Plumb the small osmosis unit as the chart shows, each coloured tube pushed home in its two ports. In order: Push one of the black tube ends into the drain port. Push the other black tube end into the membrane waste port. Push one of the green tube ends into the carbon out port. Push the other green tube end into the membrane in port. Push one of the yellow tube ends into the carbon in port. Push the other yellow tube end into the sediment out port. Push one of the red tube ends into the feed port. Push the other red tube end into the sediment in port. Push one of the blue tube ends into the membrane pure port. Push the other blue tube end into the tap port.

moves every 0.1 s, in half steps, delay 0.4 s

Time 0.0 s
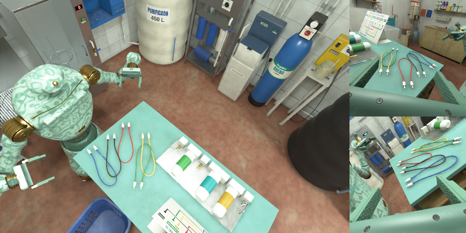C558 R365750322577530557549529418110e288791318 L450738445499517402400508503110e416791509

hold
R498494500e485486499 L498492500e492488510
R496478501e467460500 L496478501e484466527
R497460503500500498500e458438498 L495462503500500498500e478446536
R497450503e462428495 L497450503e484436535
R498450500e468428493 L500448500e490434529
R502456500e474434496 L502454500e489440523
R502464500e477440499 L502464500e484446520
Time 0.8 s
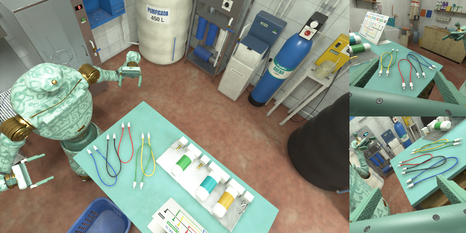C558 R364746322577530557549529418110e285787317 L450735445499517402400508503110e414787512

R500476498e477450506 L502478500500500502500e479456517
R501492498e484472504 L502492500e486476512
R502500500500500502500
hold
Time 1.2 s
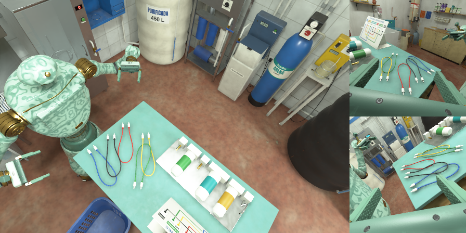C558 R364736322577530557550529418110e277772316 L450724445499517401400509503110e411773519

hold
hold
L498498500
B499503497
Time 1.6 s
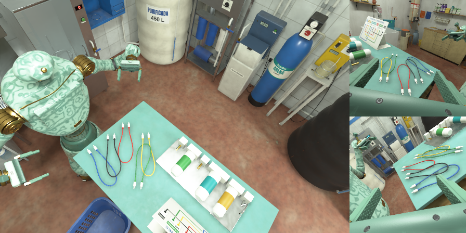C558 R365734322576530557549530418110e274764317 L450723445498517402400508503110e409767521

B497507493
B496511489
B494515485
B493519480
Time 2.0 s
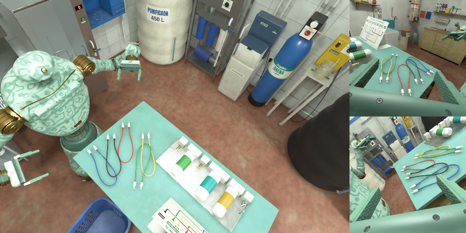C558 R365734322576530557549530418110e274764316 L450722445498518402400508503110e409767521

B492523476
B490527473
B489530470
B488533467
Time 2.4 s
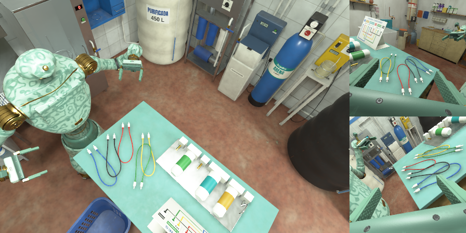C558 R362734327579530554546530416110e271764323 L452722446495518402401508507110e413767524

B487536464
B486539461
B486541458
B485543456
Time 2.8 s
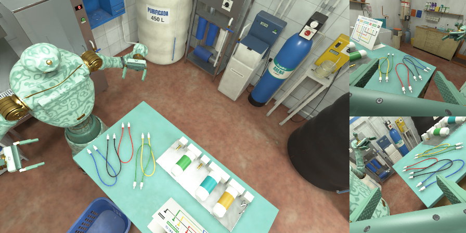C558 R356734337583530547539529413110e266764340 L457722448486517403402508516110e424767529

R500500500 B484545455
B484547453
B484548452
B483549451
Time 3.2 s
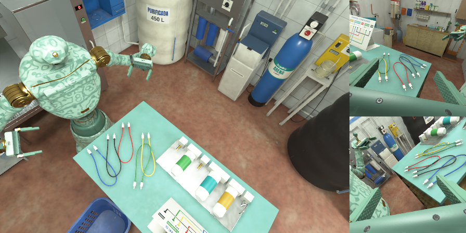C558 R350734353588530536528529409110e261764366 L463722451474517405404508527110e440767534

B483549451
B483549451
B483548452
B484547452
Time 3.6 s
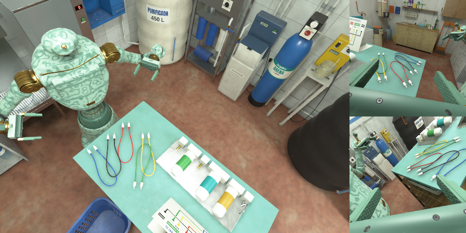C558 R346734372592530523514529406110e260764398 L472722453461517410409508541110e461767539

B484547453
B484546455
B485543456
B486541458
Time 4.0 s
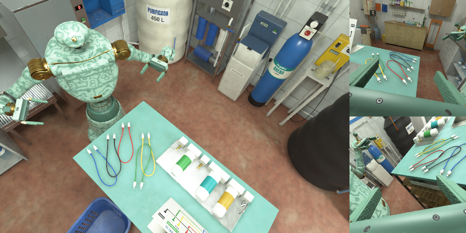C558 R344734393595530509500529404110e263765431 L481722454448517417416508554110e482767540

B486539461
B487536464
B488533467
B489530470
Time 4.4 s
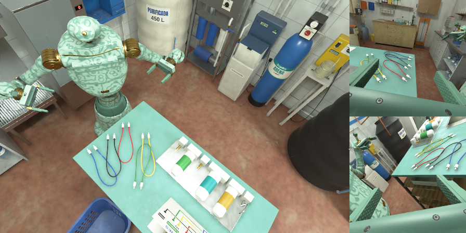C558 R345734410595530498488529405110e270765461 L488722453438517424423508564110e503767538

B490527473
B491523476
B493519480
B495515485
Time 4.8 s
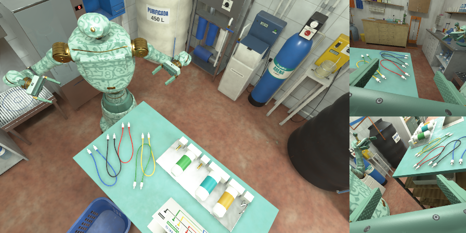C558 R348734426594530486477529407110e279764484 L495722452429517432432508573110e519767535

B496511489
B497507493
B498503497
B499502496
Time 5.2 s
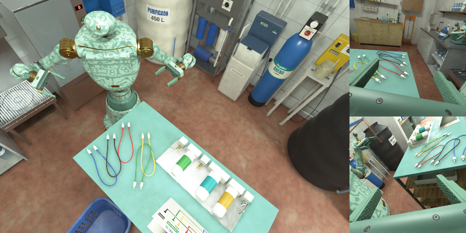C558 R350734435593530479470529409110e286764499 L499722451424517437437508577110e529767532

B498504490
B495507483
B493511476
B491514468
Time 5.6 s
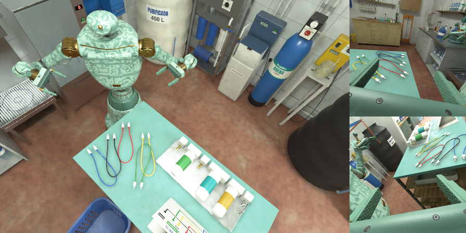C558 R351734438593530478469529410110e288764504 L500722451423517438439508579110e532767531

B489517461
B488520455
B486523449
B484525443
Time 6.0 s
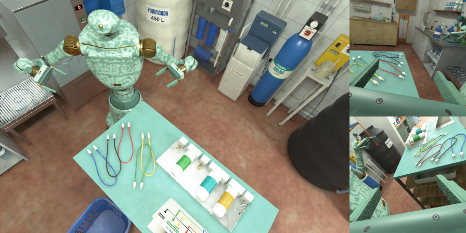C558 R349734444591530472463529412110e290764512 L499722448420517443443508582110e535767527

B483528437
B482530432
B481532428
B480534425
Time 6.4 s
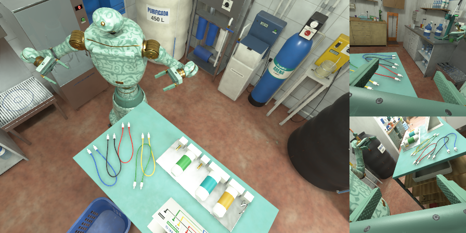C558 R346734460586530459451530418110e297764534 L495722442412518455456508589110e542767516

B480535422
B479536420
B478537418
B479537417
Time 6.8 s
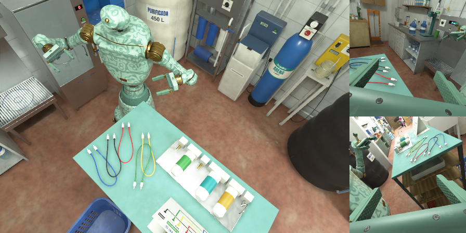C558 R346734484576530442435530430110e314764566 L488722435405518475476508597110e549767498

B479537417
B478537418
B479536419
B479536421
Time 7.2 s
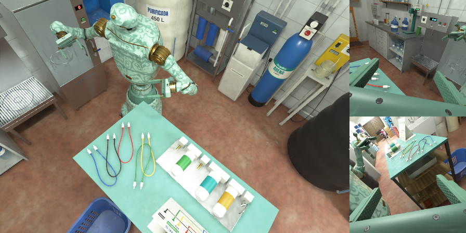C558 R353734512559530425420529448110e341765598 L478722430402517499500508600110e553767476

B480535424
B481533427
B482531431
B483528435
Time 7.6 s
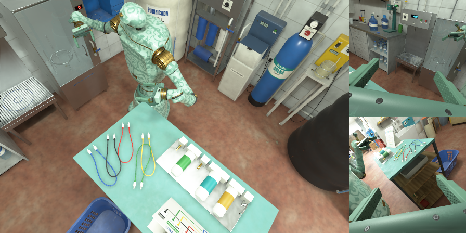C558 R366734537539530413409529470110e376765624 L467722426404517523525508596110e551767452

B484526440
B485524446
B486521452
B488518458
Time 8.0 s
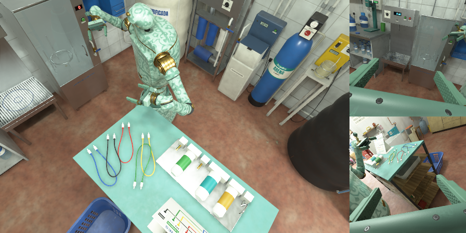C558 R383734555519530406405529490110e412765638 L457722425412517544545508589110e545767432

B490516465
B492513472
B495509480
B497505487
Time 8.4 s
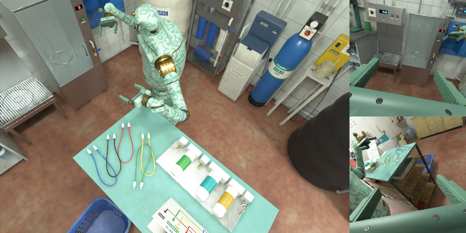C558 R397734566504530405405529506110e441765644 L450722426420517557559508580110e537767418

hold
hold
hold
hold
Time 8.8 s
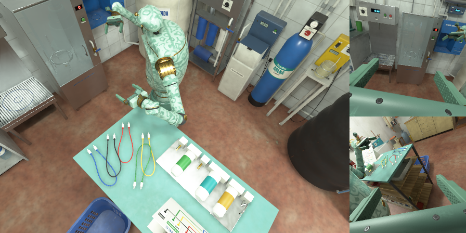C558 R405734571496530405405529513110e457765645 L446722427424517563565508576110e532767411

L497508495500506498485
L491518490499512496469
L481532480499520494500
L475546471496530493483
L470562460493536489500
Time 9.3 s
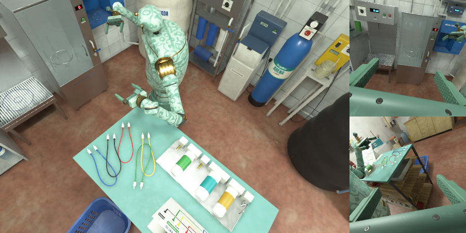C558 R405734571496530405405529514110e458764645 L446722427425517564565508575110e531767411

L468576454491538488484
L475582446485536487500
L483582438479532489485e460408452
L495580427473526490500e454422464
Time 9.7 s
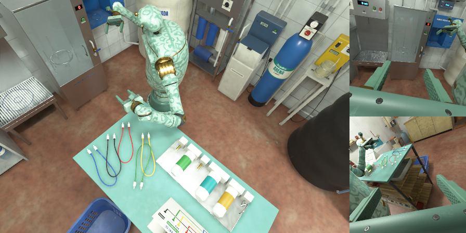C558 R405734571496530405405529514110e458764645 L442729423436521574577506564064e529762406

L503578417467518491500e451450477
L496574415465514492500e439484488
L480570418467510491500
L457564430471506490500
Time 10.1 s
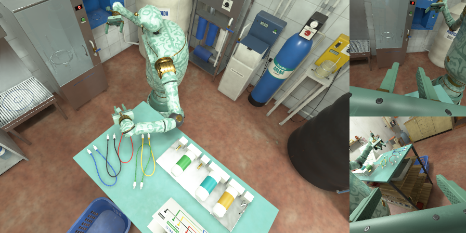C558 R405734571496530405405529514110e458764645 L436747411462534586592503539033e522743394

L439558443473504490500
L431552459477502489500
L434546473479502489500
L450540487483502490500
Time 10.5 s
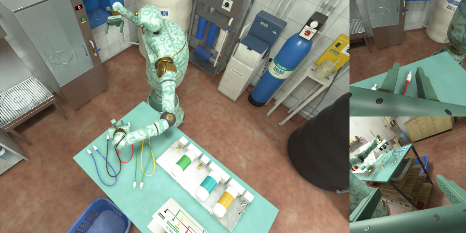C558 R405734571496530405405529514110e458765645 L435763393474555580596505527033e509738391

L465534500488500495500
L479526505493500498500
L491518506
hold
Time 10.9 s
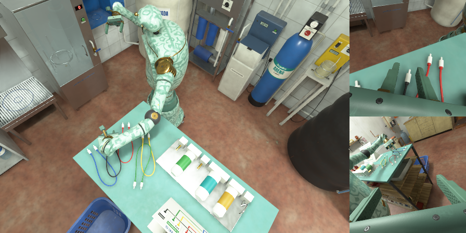C558 R405734571496530405405529514110e458764645 L422775383481569570597501524033e486737393

L499502502
hold
hold
hold
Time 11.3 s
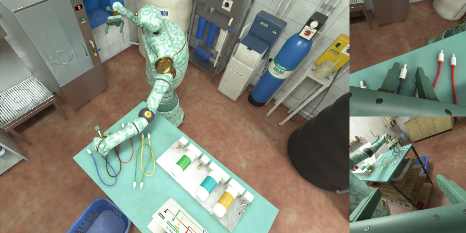C558 R405734571496530405405529514110e458764645 L418780383484573567597499524033e480738395

hold
L500518492494506499500
L498534484489512498500
L496536493492510500500
L497532505
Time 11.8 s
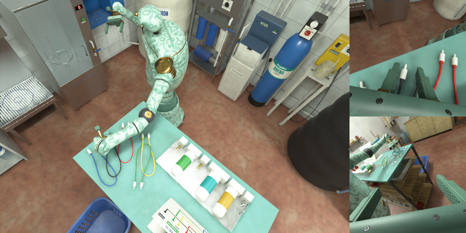C558 R405734571496530405405529513110e458764645 L417781384484573567597500524033e480738395

L500526508
L501518506
L499514502
L500510500
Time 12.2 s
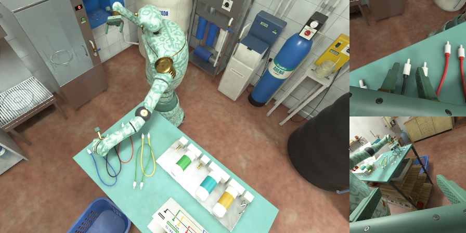C558 R404734571496530405405530514110e458764645 L417788382488576564598501518033e475737397

L500508500
L502508500
hold
hold
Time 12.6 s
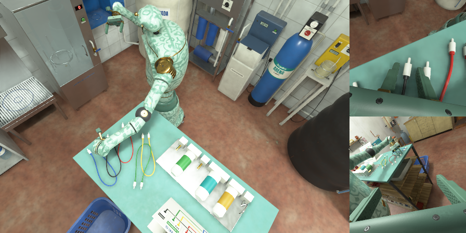C558 R405734571496530405405529513110e458764645 L417792383488576564598501518033e475740398

L500498500500500500467
hold
hold
hold
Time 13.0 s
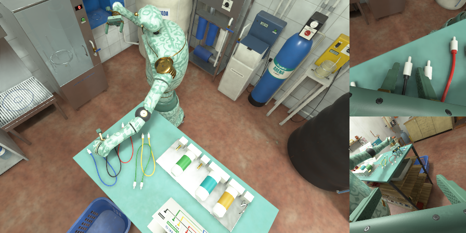C558 R405734571496530405405529513110e458764645 L417793383488576564598501518033e474740398

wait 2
L500490502
L500478502500498500500
L500462502505492503500
L505448503510486506500
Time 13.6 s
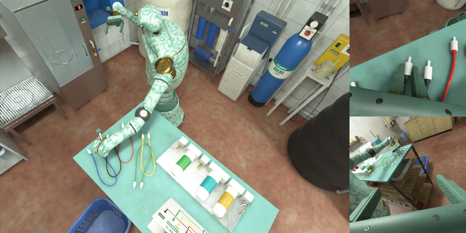C558 R405734571496530405405529513110e458764645 L417793383488576564598501518014e474740399

L515432505516474508500
L528420504521464511500e600520480
L545412499521458511500e618518484
L557408497521458509500e623504491
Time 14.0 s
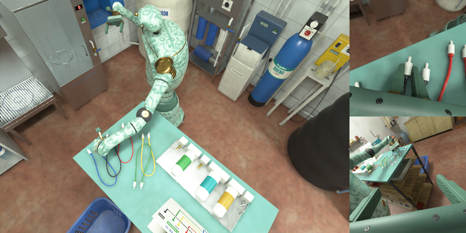C558 R405734571496530405405530513110e458764645 L417789383486575564598501521014e477740397

L558414503518464506500
L556428509515470501500
L555446514512474497500e579504512
L559462513509478496500e565528522
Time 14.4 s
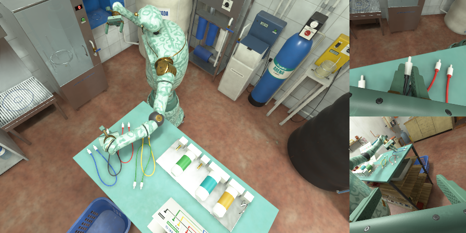C558 R405734571496530405405530513110e458765645 L422773383464566566589504545014e498742393

L567478506507476494500e560540529
L572486499504476493500e555540532
L563492495502480493500
L546498493501486496500
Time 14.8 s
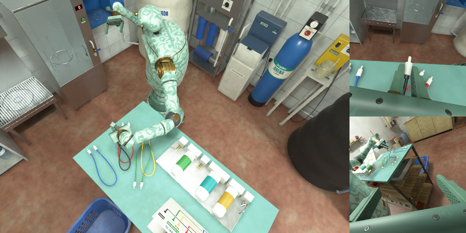C558 R405734571496530405405529513110e458764645 L434757384447558561575500566013e520741393

L525502494501492498500
hold
hold
hold
